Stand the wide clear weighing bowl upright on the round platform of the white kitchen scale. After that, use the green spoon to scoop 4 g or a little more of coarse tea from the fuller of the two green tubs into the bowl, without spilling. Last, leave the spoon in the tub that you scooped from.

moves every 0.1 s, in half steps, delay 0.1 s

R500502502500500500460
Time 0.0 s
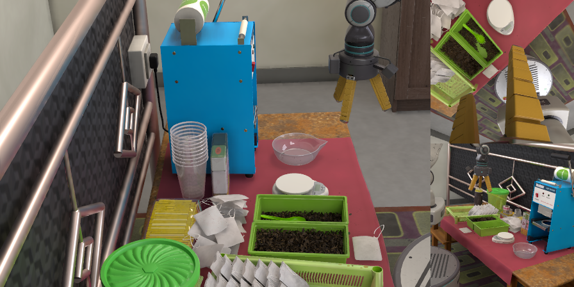C528 R572681619500600500553500585101e625583608

R499508510500500500460
R497518524500500502460
R494532544500500504500
R491546567502500506460
R488556583502500506460
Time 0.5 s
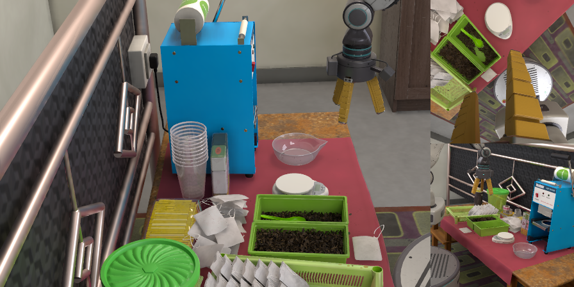C528 R571686625498600501553500585088e623584610

R487560591504500508460
R487562593504498508460
R489562593504496508467
R489562595506494506500
R487562595506494506500
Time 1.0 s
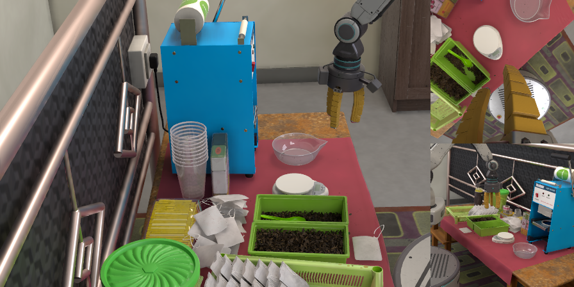C528 R568701648493600504551500586046e613592623

R487562595506492506500
R489562595508490506500
R489564593508490506500
R487564589508488506500
R486566583510486505500
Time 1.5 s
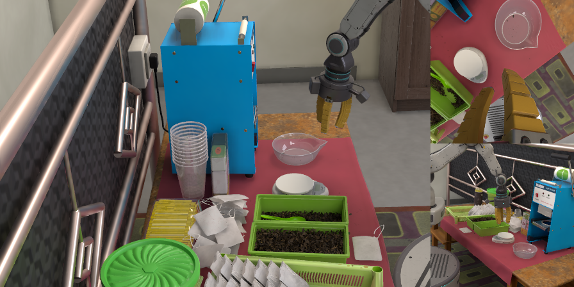C528 R564718672489599509544497590035e605606640

R488570575510484503500
R487574563510480503500
R487576549510478503500
R488566533510480503500
R491552518506486502500
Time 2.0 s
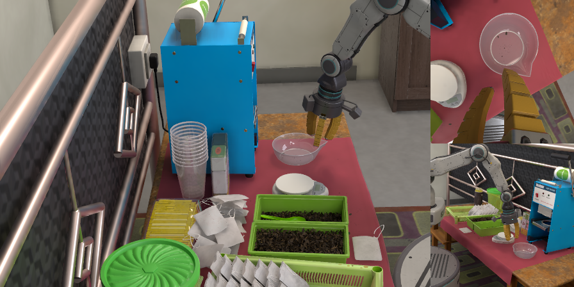C528 R560736689484598515528490595035e600623652

R494530506504492502500
R498514502
hold
hold
R500502500
R498512502500498500500
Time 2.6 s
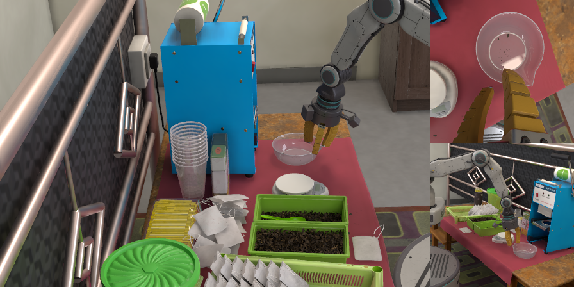C528 R559742690482597516523488596035e598629654

R496524504
R494536504
R494538504
R494536504
R496528504
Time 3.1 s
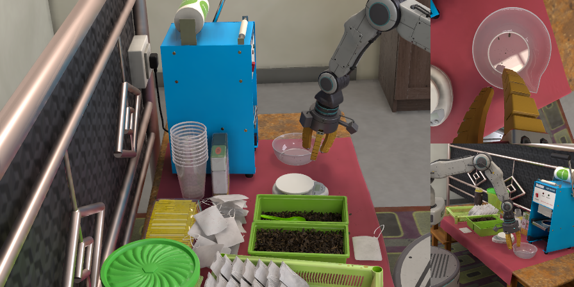C528 R558748691482597516523488597035e596635656

R498516502
hold
hold
R502502500500500500464
hold
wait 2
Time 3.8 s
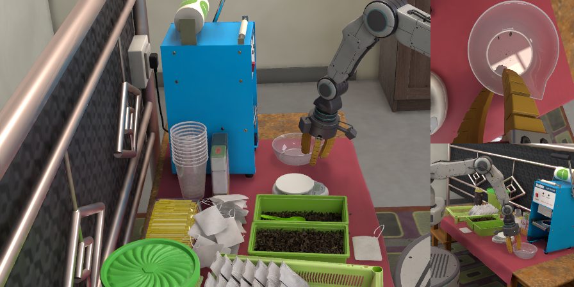C528 R557752692482597516523488597035e595638657

hold
hold
hold
hold
hold
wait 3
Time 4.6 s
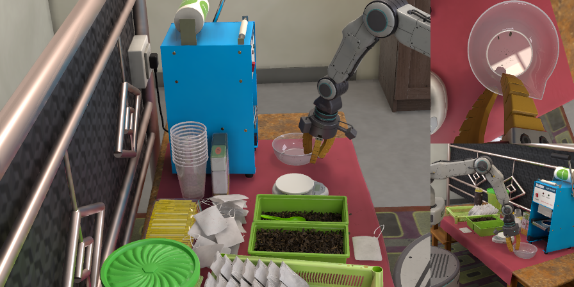C528 R557752692482597516523488597013e595638657

hold
hold
hold
hold
hold
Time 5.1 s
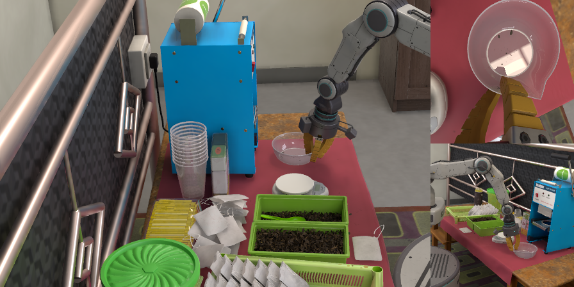C528 R557751692482597516523488597004e595638657

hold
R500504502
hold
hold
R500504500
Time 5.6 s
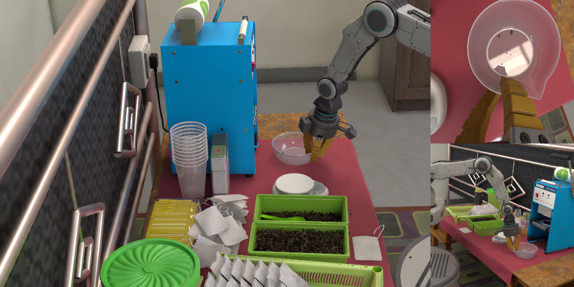C528 R557752692482597516523488597004e595639657

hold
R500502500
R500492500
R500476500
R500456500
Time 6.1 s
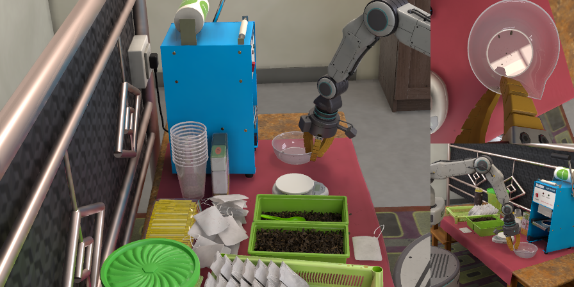C528 R557750692482597516523488597004e596638656

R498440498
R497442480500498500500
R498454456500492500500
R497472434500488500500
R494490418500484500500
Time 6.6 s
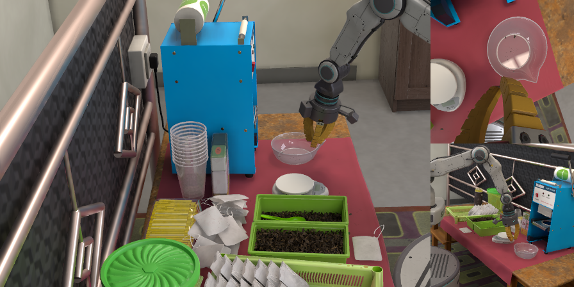C528 R557736686481597516519488597002e598626652

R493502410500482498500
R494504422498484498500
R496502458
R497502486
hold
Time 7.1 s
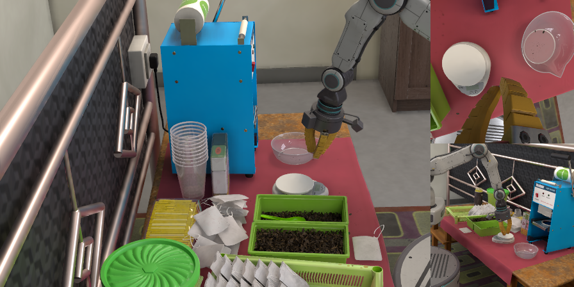C528 R556736669480597513508488599001e595620643

hold
R500502502500500500534
R503504516500504500500
R506506532500508500500
R508508546500510500500
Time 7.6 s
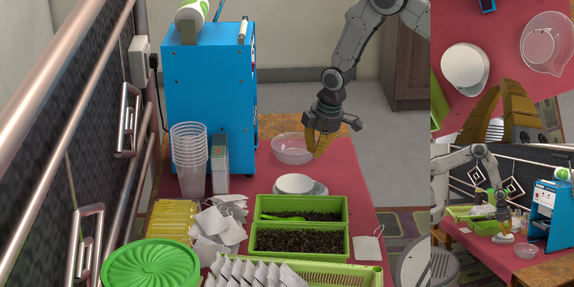C528 R556736671481597514510488599001e595620643

R509510552500510500500
R509510556500510502500
R509510554500510502500
R509512554500510500500
R507516552500510500500
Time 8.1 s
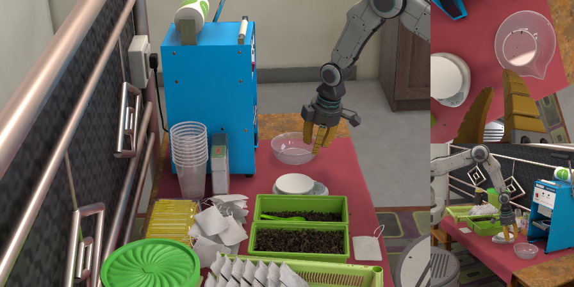C528 R558738684482597516519488597035e597625650

R504526540
R499536526500504502500
R495542516
R493544510
R494540506
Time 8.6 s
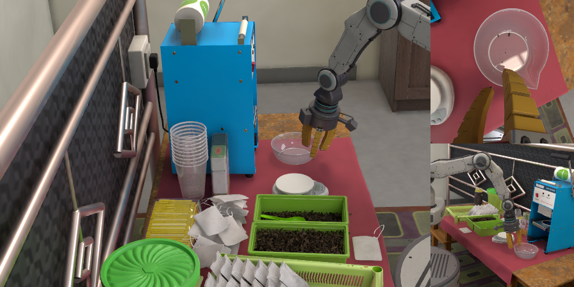C528 R557746692482597516523488596035e597633655

R496534504
R496518504
R498508502500500500500
hold
R502502500500500500465
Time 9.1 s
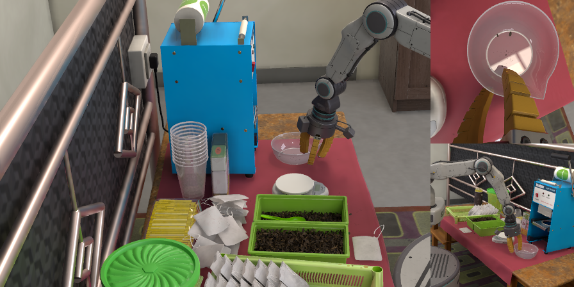C528 R556752693482597516523488596035e595640657

hold
hold
hold
hold
hold
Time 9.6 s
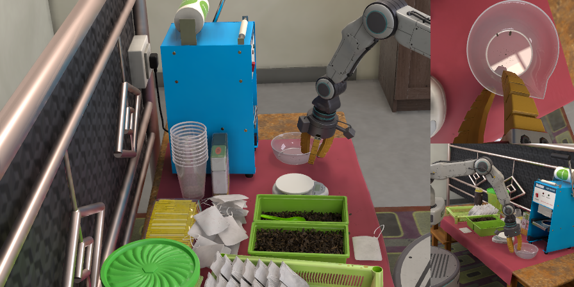C528 R557752693482597516523488596024e595640657

hold
hold
hold
hold
hold
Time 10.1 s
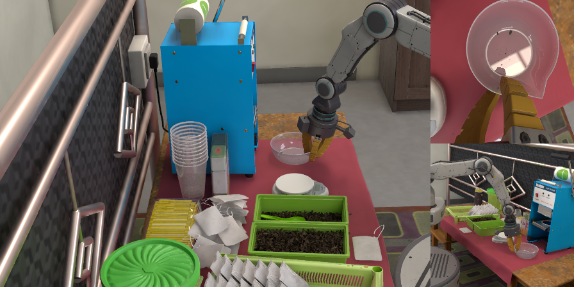C528 R557752693482597516523488596004e595639657

hold
hold
R500486500
R500468500
R500450500
R500444496
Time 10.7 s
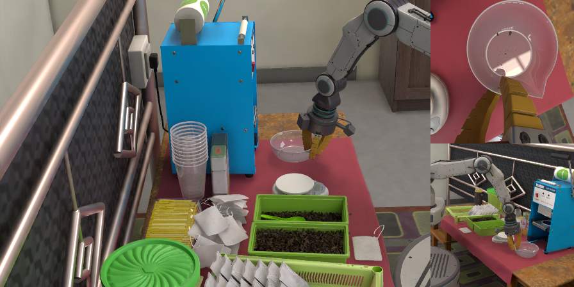C528 R556748693482597517523488596004e596637656

R499446480500496500500
R498456458500492500500
R497474434500488500500
R496492416500486500500
R495502406500482500500
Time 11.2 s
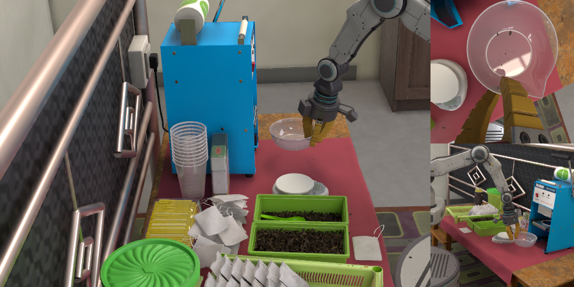C528 R556736685481597516518488598004e597624650

R495502404500482500500
R495502404500482500500
R495504404500480500500
R495502406500480500500
R495504412500480498500
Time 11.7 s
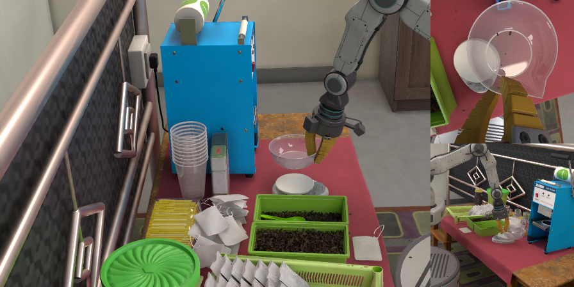C528 R555736660478597513502487599004e593618638

R495508434500486500500
R496512458500492500500
R499510478500496500500
hold
hold
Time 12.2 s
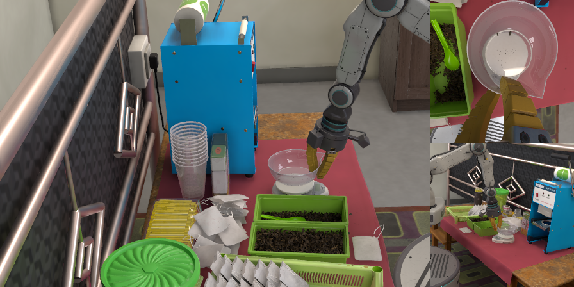C528 R555737645477597510490488599004e589617630

hold
R500510502
R498520502500500502500
R498524500
R500522500500500502530
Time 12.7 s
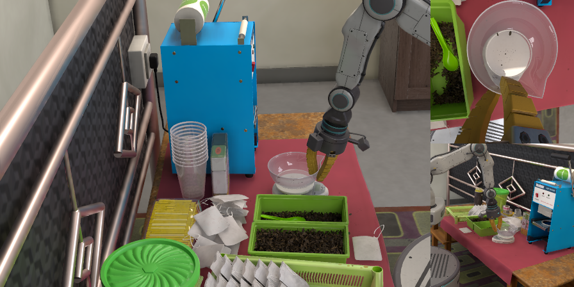C528 R555740645477597510490487599004e589619630

R500514500
hold
hold
hold
hold
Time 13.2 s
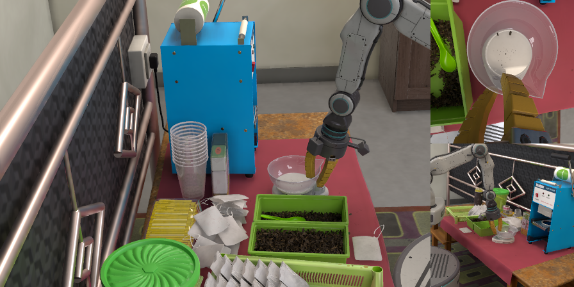C528 R554742645476597510490487599022e587621631

hold
hold
hold
hold
R504486500498500498500
R508468498498498492500
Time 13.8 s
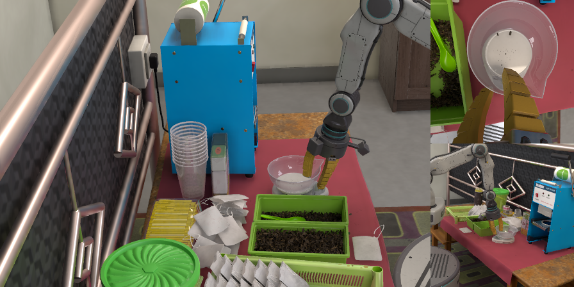C528 R555742645477597510490487599037e587621631

R508448492495496486500
R501442486493492484493
R481458473497480488500
R462482462500470492500
R452498456502466494500
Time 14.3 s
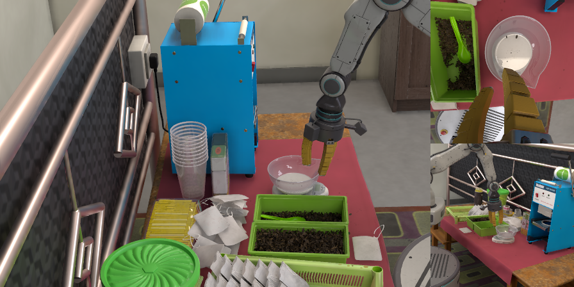C528 R553730640486599505479492597036e592612627

R450504455502466496500
R447506453502464498500
R445506453502464500500
R445506453502464500500
R445506453502466498500
